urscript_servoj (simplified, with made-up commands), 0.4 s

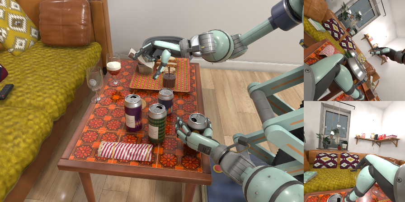R joints 35 26 -50 117 -16 -75 90, 607 -82 255, 62 30 -72, 77 -44 47, 59, tips 14 -4 124, 15 97 125, 6 44 74, -10 40 66. L joints 20 43 -74 102 74 29 50, 424 20 107, 14 -99 -1, -99 -14 -4, 83, tips 15 0 125, 21 -101 126, 4 -94 125, -12 -96 122. Torso joints 173. Camera 508 632 641, 8 -80 -60, -99 -11 1
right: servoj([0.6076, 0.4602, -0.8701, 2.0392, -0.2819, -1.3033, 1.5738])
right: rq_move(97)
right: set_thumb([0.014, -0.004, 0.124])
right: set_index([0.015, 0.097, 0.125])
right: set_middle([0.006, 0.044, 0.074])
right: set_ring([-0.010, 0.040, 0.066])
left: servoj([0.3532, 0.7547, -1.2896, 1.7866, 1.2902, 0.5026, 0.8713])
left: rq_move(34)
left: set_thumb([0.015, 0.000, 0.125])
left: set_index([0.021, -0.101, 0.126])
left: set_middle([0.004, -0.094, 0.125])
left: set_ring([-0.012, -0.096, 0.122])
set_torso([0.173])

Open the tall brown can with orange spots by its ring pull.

right: servoj([0.6257, 0.3995, -0.7518, 1.8675, -0.3087, -1.2897, 1.7621])
right: rq_move(85)
right: set_thumb([0.015, -0.007, 0.125])
right: set_index([0.015, 0.100, 0.125])
right: set_ring([-0.010, 0.039, 0.066])
left: servoj([0.3636, 0.7369, -1.3162, 1.7390, 1.2625, 0.5235, 0.9339])
left: rq_move(63)
left: set_thumb([0.015, -0.005, 0.125])
left: set_index([0.020, -0.098, 0.127])
left: set_middle([0.004, -0.091, 0.125])
left: set_ring([-0.012, -0.094, 0.122])
